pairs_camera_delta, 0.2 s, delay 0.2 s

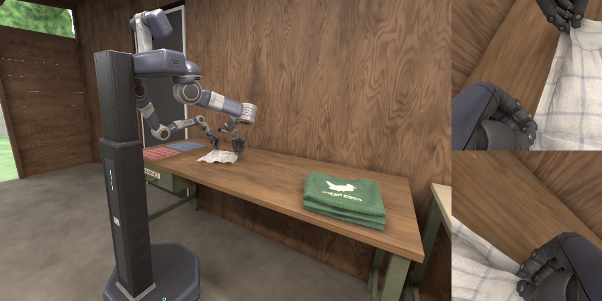R 72 17 1478, -1 96 27, 50 -23 84, 0, tips 17 49 121, 23 59 126, 3 51 123, -12 50 122, -28 53 109. L -81 -17 1592, 0 97 26, -98 5 -21, 0, tips 17 -51 120, 21 -61 127, 4 -48 122, -13 -49 122, -27 -51 110. Base. Camera 1243, 2 -96 -26

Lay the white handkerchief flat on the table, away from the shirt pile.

R: position x=+13 y=+7 z=+19 rotation rx=-0.1 ry=+0.0 rz=+0.1 thumb thumb_x=+4 thumb_y=+31 thumb_z=-22 index index_x=-3 index_y=-28 index_z=-13 middle middle_x=+1 middle_y=-6 middle_z=-3 ring ring_x=+0 ring_y=+0 ring_z=+0 little little_x=+0 little_y=+0 little_z=+0 | L: position x=+12 y=+6 z=+19 thumb thumb_x=+4 thumb_y=-28 thumb_z=-19 index index_x=-2 index_y=+30 index_z=-14 middle middle_x=+1 middle_y=+4 middle_z=-3 ring ring_x=+0 ring_y=+0 ring_z=+0 little little_x=+0 little_y=+0 little_z=+0 | base forward=+0 left=+0 turn_left=+0.0
